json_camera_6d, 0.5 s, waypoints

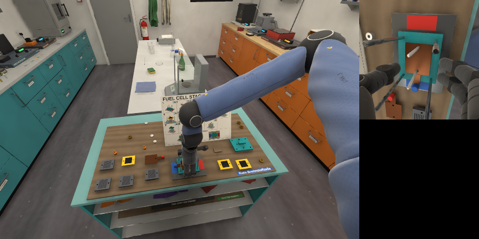R 35 220 770, -4 60 80, 15 80 -59, 69, tips 0 -46 177, 15 46 178, -15 46 178. Base. Head -4 42. Camera 753, 0 -74 -67
{"arm": {"position": [0.035, 0.220, 0.770], "rotation": [0.988, -0.095, 0.122, 0.148, 0.797, -0.585], "gripper": 0.069, "thumb": [0.000, -0.046, 0.177], "index": [0.015, 0.046, 0.178], "middle": [-0.015, 0.046, 0.178]}, "base": [0.000, 0.000, 0.000], "head": [-0.063, 0.733]}

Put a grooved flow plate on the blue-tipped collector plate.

{"arm": {"position": [0.023, 0.158, 0.709], "rotation": [0.988, -0.094, 0.122, 0.149, 0.779, -0.609], "gripper": 0.068, "thumb": [0.000, -0.046, 0.177], "index": [0.015, 0.045, 0.178], "middle": [-0.015, 0.045, 0.178]}, "base": [0.000, 0.000, 0.000], "head": [-0.066, 0.733]}
